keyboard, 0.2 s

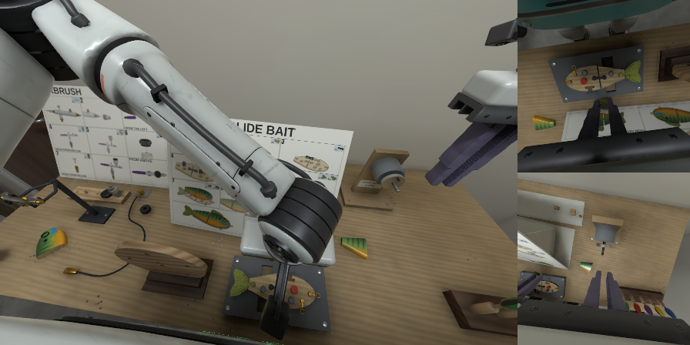R 333 231 211, 0 100 0, 99 0 -12, 13. L 44 401 132, 2 98 19, -99 0 13, 18. Base. Head 7 46. Camera 458, 0 72 69, 100 0 0

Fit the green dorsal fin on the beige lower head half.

L> x2 B -16 0 0.0
